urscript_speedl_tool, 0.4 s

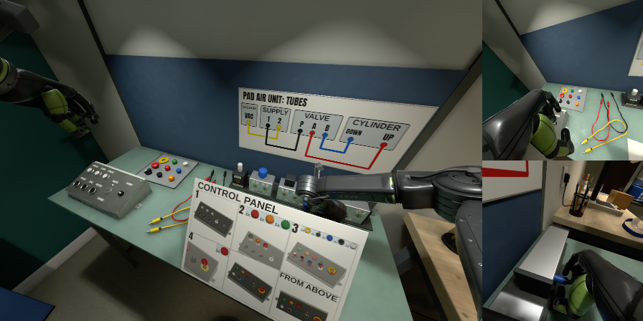R 338 539 376, 18 92 34, 90 -1 -45, 11, tips 17 28 107, 18 64 107, 6 44 65, -10 42 58, -22 41 53. L -335 165 335, 28 95 9, 34 -1 -94, 21, tips 17 -22 106, 17 -72 107, 6 -44 74, -10 -40 66, -21 -39 59. Base. Head 0 37. Camera 578, 0 60 80, 100 0 0

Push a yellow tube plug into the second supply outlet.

speedl(in_tool([0.011, 0.003, -0.031, 0.00, 0.00, -0.01]), a=5) # right
rq_move(224) # right
set_thumb([0.000, 0.000, 0.000]) # right
set_index([-0.001, -0.003, 0.001]) # right
set_middle([0.000, 0.000, 0.012]) # right
set_ring([0.000, -0.003, 0.009]) # right
set_little([0.000, -0.002, 0.010]) # right
speedl(in_tool([0.000, 0.000, 0.000, 0.00, 0.00, 0.00]), a=5) # left
rq_move(199) # left
set_thumb([0.000, 0.000, 0.000]) # left
set_index([0.000, 0.000, 0.000]) # left
set_middle([0.000, 0.000, 0.000]) # left
set_ring([0.000, 0.000, 0.000]) # left
set_little([0.000, 0.000, 0.000]) # left
set_base([0.000, 0.000, 0.000])
set_head([0.00, 0.00])
